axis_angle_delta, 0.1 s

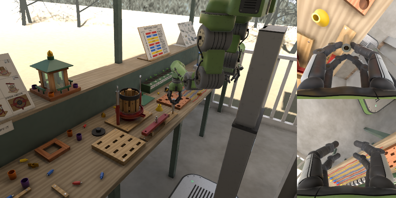R 112 -579 209, 0 0 -100, 57 82 0, 36, tips 19 -26 146, 18 26 146, -18 25 146, -18 -25 146. L 375 -134 116, 0 0 -100, -87 -50 0, 15, tips 18 15 146, 18 -16 146, -18 -4 146, -18 6 146. Base. Camera -174 1090 785, 47 -76 -44, -84 -55 5

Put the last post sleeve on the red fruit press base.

right position: 0.0 0.0 0.0; gripper: 3.7; thumb: 0.0 0.0 0.0; index: 0.0 -0.1 0.0; middle: 0.0 0.0 0.0; ring: 0.0 0.0 0.0
left position: 0.6 0.3 5.0; rotation: 0.06 0.05 1.00 1.0; gripper: 0.0; thumb: 0.0 -1.6 -0.8; index: 0.0 2.4 -1.2; middle: 0.0 2.2 -1.3; ring: 0.0 -2.2 -1.2
base: 0.0 0.0 0.0
